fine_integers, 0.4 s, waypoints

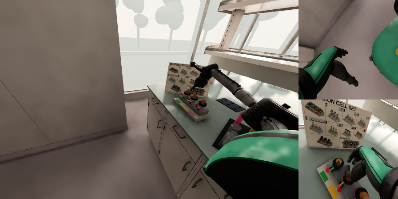R 518 -711 1014, 28 10 -95, 34 -94 0, 2, tips 17 34 106, 19 58 108, 6 43 74, -10 40 66, -21 39 59. L 131 312 419, -13 16 -98, -99 7 14, 96, tips 15 12 123, 21 -106 124, 4 -106 125, -13 -107 122, -28 -104 102. Base. Head -32 28. Camera 123 -48 1338, 70 -47 -54, -53 -85 5
51780,-71070,101364,-30135,-5217,-4593,200,1749,3372,10630,1873,5804,10837,629,4339,7407,-993,4028,6569,-2144,3868,5931,13092,31245,41864,-21133,22835,3260,9600,1505,1203,12307,2109,-10570,12422,399,-10624,12529,-1253,-10689,12155,-2814,-10439,10221,0,0,0,-5578,4897

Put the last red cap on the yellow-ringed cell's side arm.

52417,-70649,101052,-28504,-10819,-3144,139,1748,3896,10639,1908,5110,10743,627,4347,7426,-994,4029,6583,-2112,3864,5881,13110,31249,41857,-21134,22833,3264,9600,1501,1201,12308,2111,-10566,12423,400,-10620,12530,-1255,-10689,12155,-2816,-10437,10223,-2,8,0,-5578,4897
